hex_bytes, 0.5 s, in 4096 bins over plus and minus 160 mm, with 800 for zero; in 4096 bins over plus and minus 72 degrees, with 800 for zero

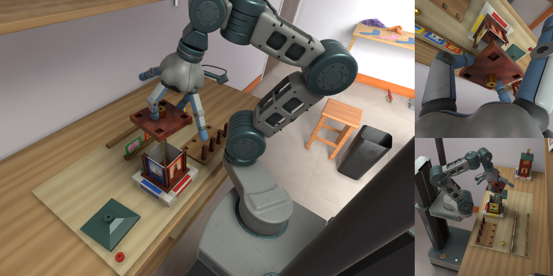R -74 358 483, -31 95 1, -64 -20 -74, 67, tips 0 -40 157, 126 0 136, 0 46 158, -124 0 137. Base. Camera 655, 5 68 73, 100 -8 0

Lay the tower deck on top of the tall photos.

8D9741BB67E181D77DAC5800800800800800800800800800800800800800800800
